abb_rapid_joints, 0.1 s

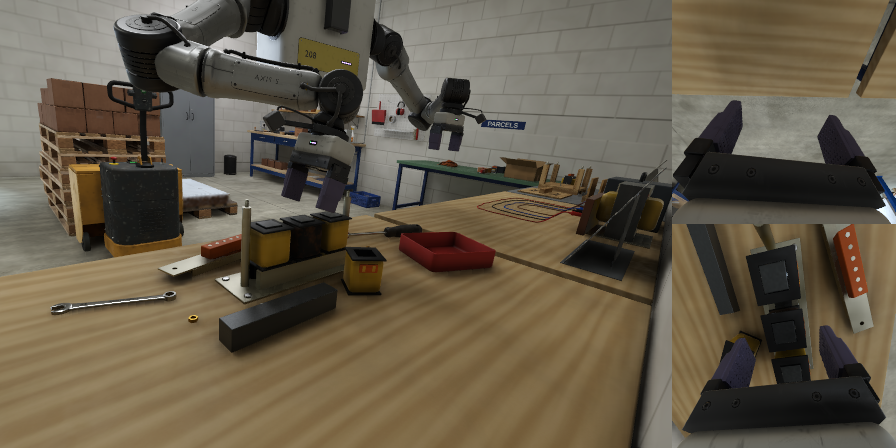R joints 48 44 -70 101 47 -97 -47, 488 -285 134, 6 -30 -95, -99 -17 -1, 80. L joints -25 58 12 144 60 -104 39, 249 374 228, 0 0 -100, 0 -100 0, 94. Torso joints 528. Base. Camera 962 -583 252, -77 58 -27, 58 81 10
T_ROB_R: MoveAbsJ [48.2,44.4,-69.8,101.3,46.5,-97.2,-46.8], vmax, fine, tool0;
T_ROB_R: g_MoveTo 79.9;
T_ROB_L: MoveAbsJ [-25.3,57.9,12.4,143.7,59.9,-103.8,39.4], vmax, fine, tool0;
T_ROB_L: g_MoveTo 94.0;
Set_torso [528.2];
Set_base [0.0,0.0,0.0];

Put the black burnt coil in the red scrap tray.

T_ROB_R: MoveAbsJ [47.9,43.9,-70.0,100.5,46.5,-96.8,-47.1], vmax, fine, tool0;
T_ROB_L: MoveAbsJ [-25.4,57.9,12.5,143.7,59.9,-103.8,39.3], vmax, fine, tool0;
Set_base [0.1,0.0,0.0];
